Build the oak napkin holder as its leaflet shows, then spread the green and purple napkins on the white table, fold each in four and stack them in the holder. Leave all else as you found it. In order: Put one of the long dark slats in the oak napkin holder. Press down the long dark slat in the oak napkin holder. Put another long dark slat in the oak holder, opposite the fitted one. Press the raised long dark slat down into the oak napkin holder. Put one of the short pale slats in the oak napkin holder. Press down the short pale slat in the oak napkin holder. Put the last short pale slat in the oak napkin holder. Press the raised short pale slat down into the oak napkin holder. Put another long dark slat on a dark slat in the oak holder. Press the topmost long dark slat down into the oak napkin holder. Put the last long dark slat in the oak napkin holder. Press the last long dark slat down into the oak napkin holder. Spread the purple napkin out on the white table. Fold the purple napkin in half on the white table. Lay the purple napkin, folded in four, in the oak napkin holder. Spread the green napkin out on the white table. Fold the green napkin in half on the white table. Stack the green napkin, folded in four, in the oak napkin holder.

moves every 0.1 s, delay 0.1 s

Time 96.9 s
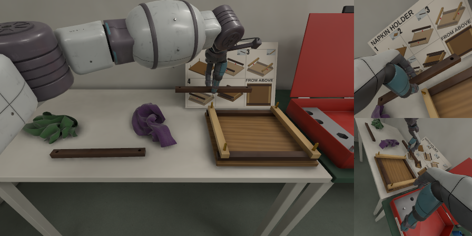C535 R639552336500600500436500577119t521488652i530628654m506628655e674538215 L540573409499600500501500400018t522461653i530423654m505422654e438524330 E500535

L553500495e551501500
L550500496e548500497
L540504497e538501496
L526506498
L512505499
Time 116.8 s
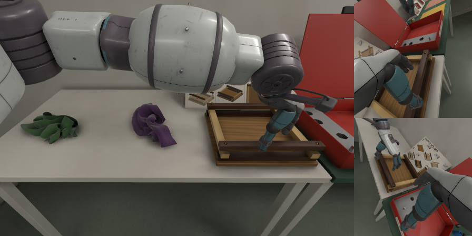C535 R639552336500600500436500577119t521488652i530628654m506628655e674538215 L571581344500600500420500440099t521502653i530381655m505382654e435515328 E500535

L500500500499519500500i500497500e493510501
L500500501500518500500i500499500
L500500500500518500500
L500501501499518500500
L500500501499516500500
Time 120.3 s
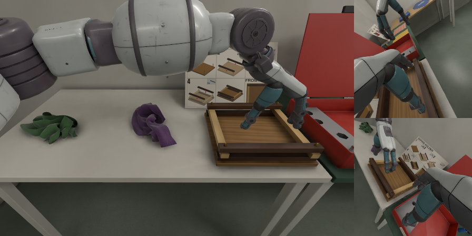C535 R628552338491600500449495586100t522500653i530619655m506621655e673539215 L563567345501600499400501492119t522512652i530371654m506372655e427523328 E500535

R461502508500516510500t500511500i500491499m500489500 L450478510493490494500e449501486
R460501508500516510500t500511500i500491500m500489500 L447485513491488493500e443506482
R460501507500516510500t500511500i500490500m500489500 L445488514491486493500
R461501507500516510500t500510500i500489500m500489500 L445489513491486493500
R462501507500516510500t500509500i500489500m500489500 L445489512491487493500e448511474
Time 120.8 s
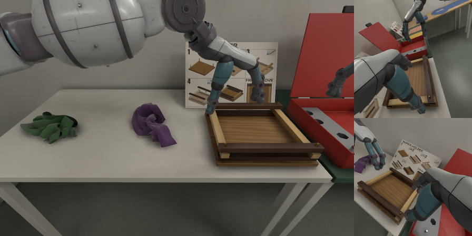C535 R606553343474596505478490597067t522516653i530604655m506604655e674538216 L536556350515598487405511470119t522512652i530371654m506372655e399523319 E500535

R461501507500516510500t500508500i500489500m500489500 L445490512491487493500e449511471
R461501507500516510500t500508500i500489500m500488500 L446490512491486492500e454509470
R461502507500517510500t500508500i500489500m500489500 L446490512491486492500e456510468
R461501507500517510500t500502500i500495500m500495500 L445489512491487493500e459510467
R460501507500516510500t500503500i500495500m500497500 L445490512491487493500e463509467
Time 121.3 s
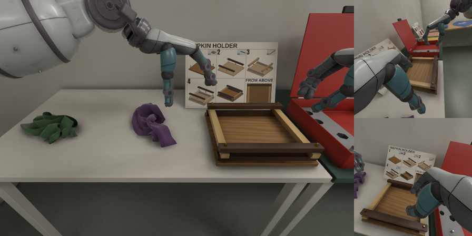C535 R582553348459590516514489598037t522529653i530586655m506586655e673535226 L504549357536591477420517443119t522512652i530371654m506372655e368531300 E500535

R460502507500516510500t500501499m500498499 L445490513491487493500e465509466
R459503507500516510500t501512497i500491498m500495498 L445490512491487493500e468506465
R457505508500516510500t500502500i500499500m500499500 L445490512491486493500e470507465
R454509511500516510500t500506499i500496499m500498500 L445489511491486492500e472505464
R452515515500514510500t499496501i500504501m500502501 L445492511491487493500e475505465
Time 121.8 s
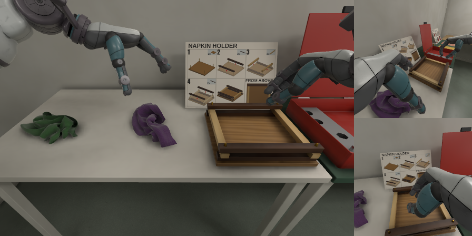C535 R562554352450582528542494591027t522535652i530581654m506583654e670530240 L478543363552581474438516423119t522512652i530371654m506372655e353533285 E500535

R451518518501511509500 L445489512492487493500e478502466
R453525518501509507500 L445492512491486493500e481505469
R456529519501506506500 L446490511491486492500e483504470
R459531521501504505500 L446489511492487493500e485501471
R461532521502502503500e472517546 L446489510492487493500e487501473
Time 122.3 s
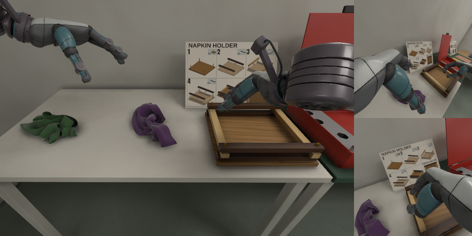C535 R536566362445574538557500582031t521532653i530584655m506584654e657527270 L448537369570568478462509408119t522512652i530371654m506372655e342536267 E500535

R462534521502501503500e471521543 L448490510492487493500e490500476
R462536522502500503500e470520539 L455493509493489494500e491500480
R462534523503500503500e468519537 L465494507495491495500
R462535522502500503500e469523534 L481497504497495498500
R464534521502500503500e468523531
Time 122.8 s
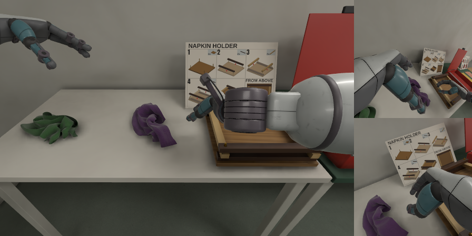C535 R515585374441570541558500582032t521532653i530584655m506584654e641537293 L425532374581557485482501402119t522512652i530371654m506372655e336536255 E500535

R470529518502500502500e471521525 L501500500500500500500
R477522514502500502500e477516518
R487511507e488509509
R496504502
hold
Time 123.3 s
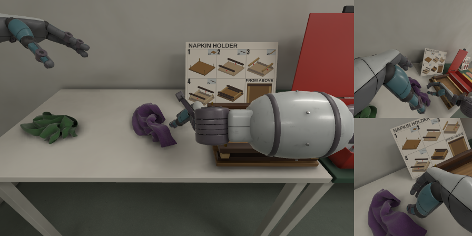C535 R502596381439567543558500582032t521532653i530584655m506584654e628546305 L425532374581557485482500402119t522512652i530371654m506372655e336536254 E500535

hold
hold
hold
R492503504500504500500
R484507508500509500500
R478511511500510499500e464508524
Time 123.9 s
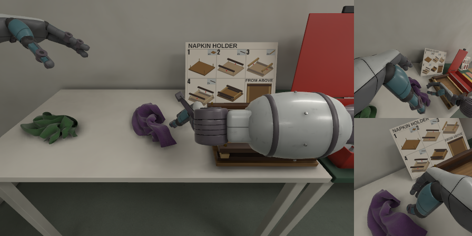C535 R501597383440567544560500580032t521532653i530584655m506584654e626547306 L425532374581557485482500402119t522512652i530371654m506372655e336536255 E500535

R478510513500509499500e464506522
R481506513500506500500
R485502512500503500500e480513510
R488500511e487519505
R490501510500501500500
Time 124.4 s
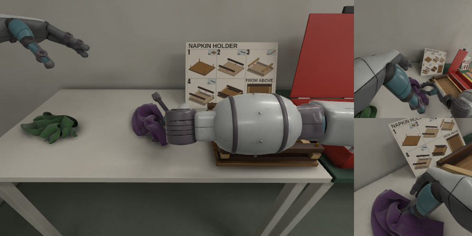C535 R491601389447567552570500572032t521532653i530584655m506584654e611552316 L425532374581557485482500402119t522512652i530371654m506372655e336536255 E500535

R494500506
R497500502
hold
hold
hold
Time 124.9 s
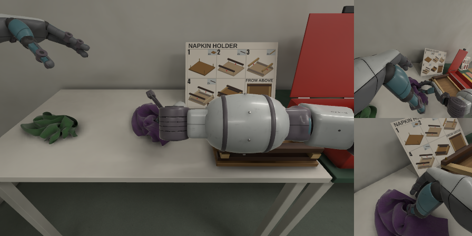C535 R488601392447567552570500571032t521532653i530584655m506584654e607556317 L425532374581557485482500402119t522512652i530371654m506372655e336536255 E500535

hold
hold
R500500499
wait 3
Rt500503500i500496500m500497500
R499500501t500504500i500495500m500495500
Ri500495500
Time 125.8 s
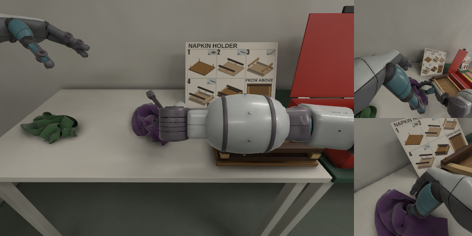C535 R488601392447567552570500571029t521533653i530582655m506583654e607556317 L425532374581557485482500402119t522512652i530371654m506372655e336536254 E500535

R499500501t500503501i500494500m500495500
R499500501t500503500i500495500m500495500
R499500501t500503500i500494500m500495500
R499500501t500505500i500494500m500495500
R499500501i500494500m500495500
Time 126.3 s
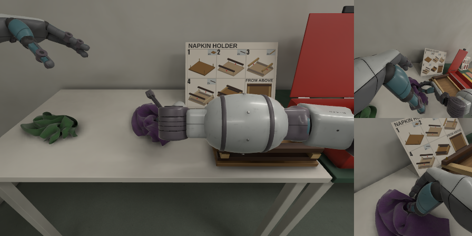C535 R488601393447567552570500571016t522538653i530574655m506575654e607556317 L425532374581557485482500402119t522512652i530371654m506372655e336536254 E500535

R499500501t500504500i500494500m500495500
R499500501t500505500i500494500m500495500
R499500501t500505500i500495500m500495500
R499499501t500505500m500495500
R500497500t500505500i500495499m500495500
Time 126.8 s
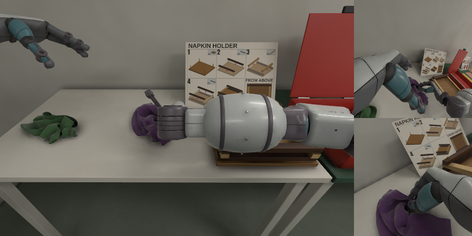C535 R487601393447567552570500571001t522545653i530566655m506567655e606556318 L425532374581557485482500402119t522512652i530371654m506372655e336536254 E500535

R500495500t499505500i500495499m500495500
R500493500t499506500m500495500
R500492500t500507500
R500491500t501507498i500494498m500498499
R500492500t501514495i500489496m500495497
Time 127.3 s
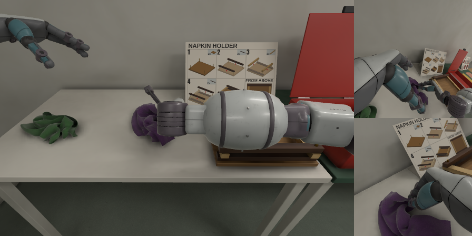C535 R487597393447567552570500571000t521547655i530565656m506562655e606554318 L425532374581557485482500402119t522512652i530371654m506372655e336536254 E500535

R500495500t502520493i499485495m501493497e500494501
Rt502522492i499485494m501493497
hold
hold
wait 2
R500485499 L502499500t500494501i500506501m500503500
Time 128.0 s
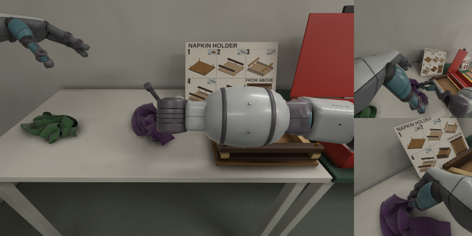C535 R487596393447567552570500571000t521547654i531561654m506560655e606553318 L425532374581557485482500402119t522512652i530371654m506372655e336536254 E500535

R499469498e501483501 L504497500t500490501i500510501m500507500
R499455497e502476501 L505496499500501499500t500488501i500512501m500510500
R499449496e501472501 L505496498t500489500i500511500m500511500
R499446496e500471501 L506496499499501499500t500489500i500510500m500511500
R499445496e501469500 L507495499t500489500i500510500m500511500
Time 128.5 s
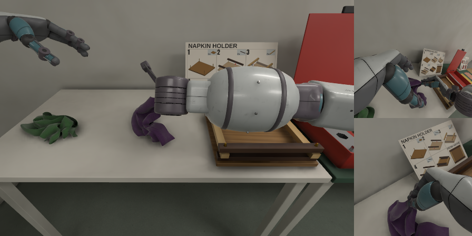C535 R487579392447567552570500571000t520547654i531561654m506560655e607544318 L427531373581557484481500402096t522500654i530385655m506381654e336536255 E500535

R499446496500498499500e500470499 L508495500500501499500t500489500i500510500m500511500
R499445496500497499500e503470497 L508494499500501498500t500489500i500510500m500511500
R500445496501494498500e505472495 L509495499t500491500i500510500m500511500
R499446495502490496500e507473493 L509494499499501499500t500491500i500511500m500511500
R499454495503487494500e511477491 L510493499499501498500t500491500i500511500m500512500
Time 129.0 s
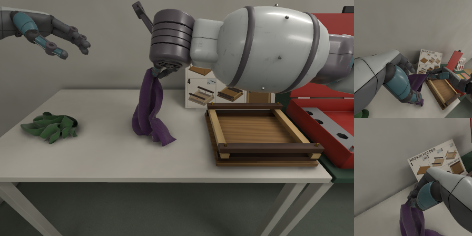C535 R486549390446568550566498575000t520547654i531561654m506560655e608528317 L431528373582555483480500402064t522484654i530400655m506399655e337535257 E500535

R500462495504485494500e515482489 L510493499500501498500t500491500i500512500m500512500
R500473495504483494500e517487488 L510494498500502499500t500491500i500506500m500511500
R500481496504483494500 L510493498500502499500t500490500i500506500m500505500
R500486497503483493500 L510493499499501498500t500497500i500504500m500505500
R499488496503483493500 L510494499499501498500t500496500
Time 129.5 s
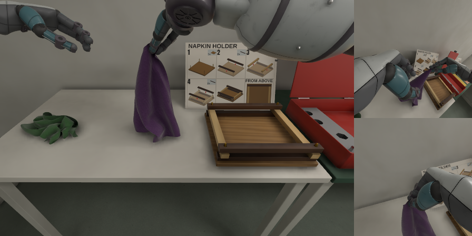C535 R485530387442572539542486589000t519547654i531560654m506560655e615519312 L436524372583552480477500403036t522471654i530414655m506415655e338535260 E500535

R499488497504483494500 L510493499500501498500t500497499i500504499
R499488497504483494500e512496491 L510492499500501498500t500489498i500507498m500504499
R500488496504483493500t504521493e509493492 L510493499t500499500i500500499m500500499
R500488496503483493500e508494493 L510493499499501499500i500498500m500499500
R499487496503483494500e507495494 L510492499500502498500i500496501
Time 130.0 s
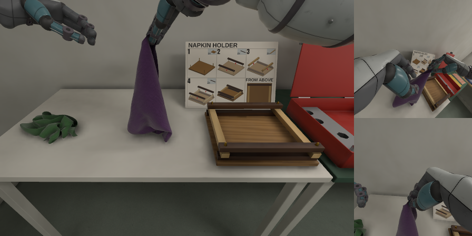C535 R485523384442578525510476597000t519548654i531560654m506561655e620515307 L442520371584549478475500403021t522462652i530422654m506420654e340534263 E500535

R499488497503483494500 L510494499500502498500
R498489497503483494500 L509494499499501498500
R498488497504483494500 L509492499499501498500
R499488496504483493500 L510493498
R499487496503483493500 L510493498500501499500
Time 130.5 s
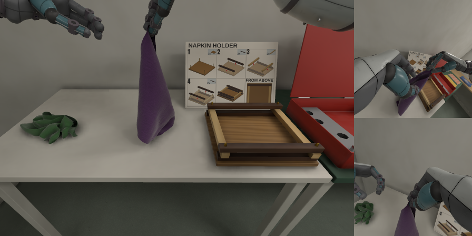C535 R484516381447584511472470591000t518548654i531559654m506562655e621513306 L448515370585546475472499404029t522466653i530418655m506418654e342533266 E500535

R498487496503483493500 L509494499500502498500
R497489496504483493500e491496505 L508495500
R497489496504483493500 L507495500499501499500
R498487496503483493500 L507494499
R498488495503483493500 L507495499500501499500
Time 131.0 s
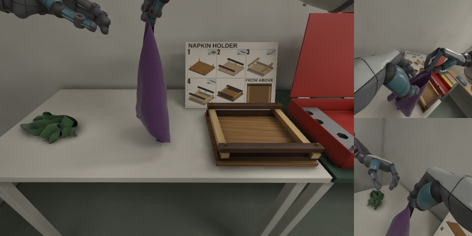C535 R483511379456590503444470577000t518548654i531559653m506562655e618512308 L452513370585544473470499405029t522466653i530418655m506418654e343533269 E500535

R497488495504483493500 L506496499500501498500
R498488496504483493500 L505497500
R497488496503483493500 L504497499
R497488496503483493500e480492509 L503497499e499496500
R497488495503483493500 L503498499500500499500e501496501
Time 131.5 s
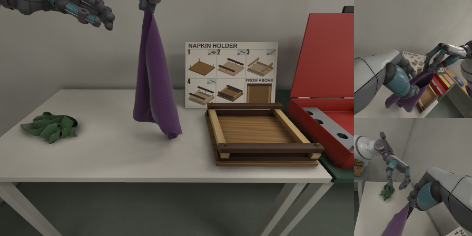C535 R483504376468595496419475553000t517548654i531558653m506562655e609512314 L455510369586543472469500405029t522466653i530418655m506418654e344533270 E500535

R497487494503483493500
R497488495504484493500
R497489496504484492500
R497488495503483492500
R497488494503483493500
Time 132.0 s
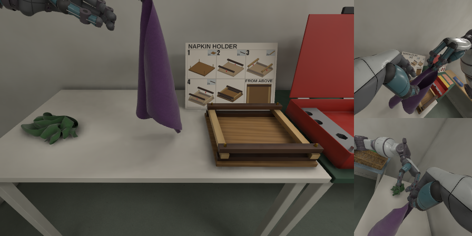C535 R482498374482598495404483524000t517548654i531558653m506562656e596507318 L456511369586542472469500405029t522466653i530418655m506418654e344533270 E500535

R497488494504484493500
R498488495504484493500
R498489494503484493500
R497491495503487494500e478485500
R498494497502491495500e483486499
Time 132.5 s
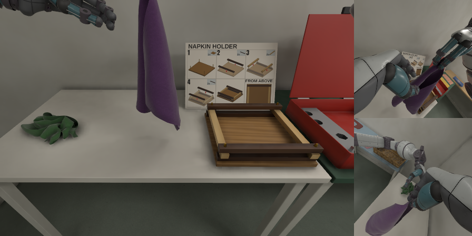C535 R481492371495600498400495492000t517548654i531558653m506563656e582501321 L456511369586542472469500405029t522466653i530418654m506418654e344533270 E500535

R500496498501495497500
hold
hold
R500500501
hold
